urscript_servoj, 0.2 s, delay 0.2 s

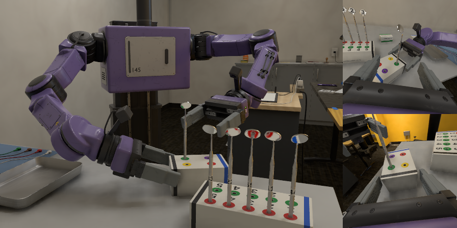R joints 57 32 124 51 110 70 -104, 684 -144 846, 28 89 -35, 95 -30 0, 94. L joints 95 26 63 79 40 -21 65, 647 -48 922, 39 -88 -26, -92 -40 0, 94. Torso joints 680. Camera 1261 -375 1104, -91 37 -22, 37 93 0
servoj([0.9950, 0.5563, 2.1702, 0.8970, 1.9170, 1.2237, -1.8190]) # right
rq_move(0) # right
servoj([1.6592, 0.4556, 1.0931, 1.3707, 0.7003, -0.3675, 1.1307]) # left
rq_move(0) # left
set_torso([0.680])

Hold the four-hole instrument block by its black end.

servoj([1.0053, 0.4863, 2.1609, 0.8374, 1.9112, 1.1937, -1.8231]) # right
